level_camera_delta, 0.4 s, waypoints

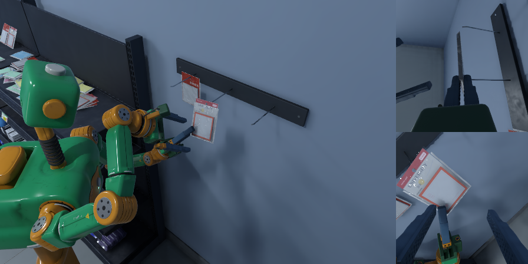R -40 550 670, 65 60 46, 13 51 -85, 80. L -17 597 753, 65 -73 -19, 62 37 70, 5. Camera 1873, 0 63 78, 100 0 0

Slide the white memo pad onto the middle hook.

R500500500 L514508514500500500495
